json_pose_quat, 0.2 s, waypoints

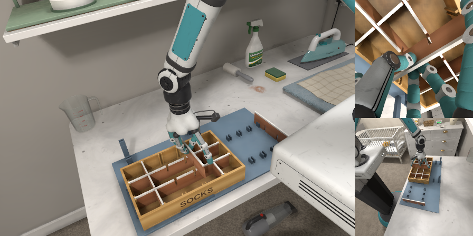R 463 228 148, -7 0 -100, 11 99 -1, 1, tips 0 -8 147, 89 -29 145, 5 7 149, -6 7 147, -92 -30 145. Camera -40 501 712, 71 -36 -61, -53 -84 -13
{"arm": {"position": [0.463, 0.228, 0.148], "rotation": [0.033, -0.056, -0.998, 0.002], "gripper": 0.001, "thumb": [0.000, -0.008, 0.147], "index": [0.089, -0.029, 0.145], "middle": [0.005, 0.007, 0.149], "ring": [-0.006, 0.007, 0.147], "little": [-0.092, -0.030, 0.145]}}

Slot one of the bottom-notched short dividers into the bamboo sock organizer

{"arm": {"position": [0.463, 0.230, 0.145], "rotation": [0.033, -0.056, -0.998, -0.002], "gripper": 0.016, "thumb": [0.000, 0.016, 0.129], "middle": [-0.011, -0.016, 0.129], "ring": [0.007, -0.009, 0.133], "little": [-0.099, -0.032, 0.140]}}
